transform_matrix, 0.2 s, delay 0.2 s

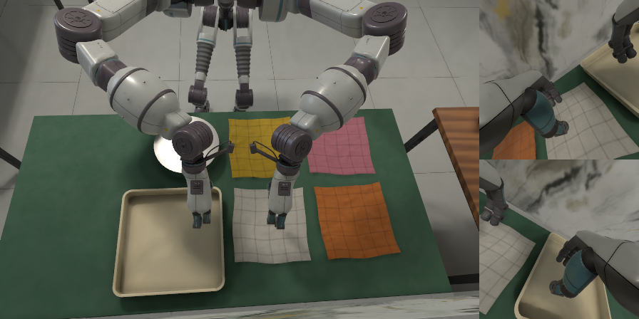R 927 -45 947, -1 1 -100, 100 0 -1, 50, tips 21 23 153, 30 93 154, 6 94 155. L 925 168 943, 0 0 -100, -100 0 0, 49, tips 21 -23 153, 30 -93 154, 6 -93 154. Base. Camera 1186 18 1850, -43 5 -90, 0 100 5
right matrix: 0.003 1.000 -0.007 0.927 1.000 -0.003 0.012 -0.045 0.012 -0.007 -1.000 0.947; gripper: 0.050; thumb: 0.021 0.023 0.153; index: 0.030 0.093 0.154; middle: 0.006 0.094 0.155
left matrix: 0.000 -1.000 0.000 0.925 -1.000 0.000 -0.002 0.168 0.002 0.000 -1.000 0.943; gripper: 0.049; thumb: 0.021 -0.023 0.153; index: 0.030 -0.093 0.154; middle: 0.006 -0.093 0.154
base: 0.000 0.000 0.000

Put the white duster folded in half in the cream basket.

right matrix: 0.003 1.000 -0.006 0.927 1.000 -0.003 0.014 -0.045 0.013 -0.006 -1.000 0.947
left matrix: 0.000 -1.000 -0.001 0.925 -1.000 0.000 -0.001 0.167 0.001 0.001 -1.000 0.944; gripper: 0.050; middle: 0.006 -0.094 0.154
base: 0.002 0.046 0.048
